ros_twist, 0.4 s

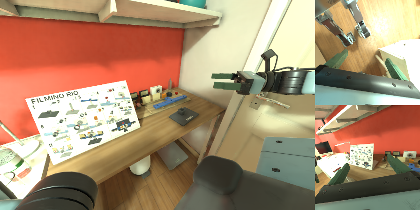R 336 -488 341, 89 44 -7, 44 -90 -2, 110. L 250 34 116, -18 16 -97, 69 73 0, 110. Base. Head -43 32. Camera 201 -60 469, 62 -58 -52, -68 -73 0

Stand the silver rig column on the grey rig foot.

right_twist: {linear: {x: 0.000, y: 0.000, z: 0.000}, angular: {x: 0.00, y: 0.00, z: 0.00}}
right_gripper: {position: 0.110}
left_twist: {linear: {x: 0.000, y: 0.000, z: 0.000}, angular: {x: 0.00, y: 0.00, z: 0.00}}
left_gripper: {position: 0.110}
cmd_vel: {linear: {x: 0.026, y: -0.007}, angular: {z: -0.111}}
head: {pan: 0.00, tilt: 0.00}
